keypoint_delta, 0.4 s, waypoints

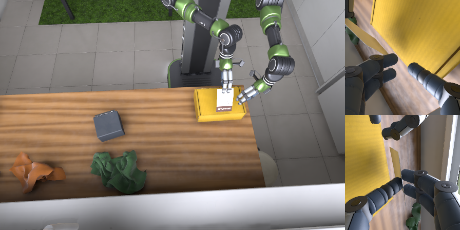R 251 856 505, 5 57 -82, 4 -82 -57, 0, tips 0 -7 145, 12 6 146, -12 7 146. L 335 906 474, -66 68 -33, 61 74 30, 14, tips 0 16 146, 12 -15 147, -12 -15 147. Base. Camera 1040, 1 92 40, 100 -1 0

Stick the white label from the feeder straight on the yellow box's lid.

R498510505501500500501500500t500505497i500494498m500495498 L500500500503503501497497499t500501500i500500500m500500500 B500500500
